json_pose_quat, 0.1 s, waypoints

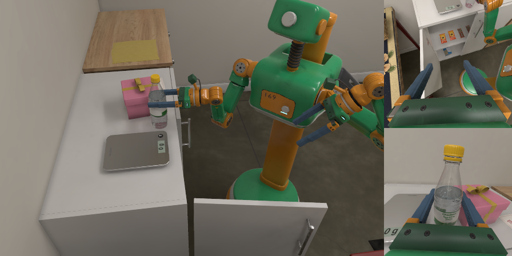R 427 -353 921, 59 -80 -7, -81 -59 -1, 60. L 328 152 968, 32 -57 -76, -86 -52 3, 80. Camera 1037 312 1568, -59 -47 -66, -61 79 -1
{"right": {"position": [0.427, -0.353, 0.921], "rotation": [0.306, 0.652, -0.332, 0.609], "gripper": 0.060}, "left": {"position": [0.328, 0.152, 0.968], "rotation": [0.184, 0.819, -0.456, 0.296], "gripper": 0.080}}

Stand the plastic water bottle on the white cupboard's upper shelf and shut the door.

{"right": {"position": [0.427, -0.353, 0.920], "rotation": [0.306, 0.650, -0.331, 0.612], "gripper": 0.051}, "left": {"position": [0.329, 0.153, 0.969], "rotation": [0.186, 0.817, -0.457, 0.298]}}
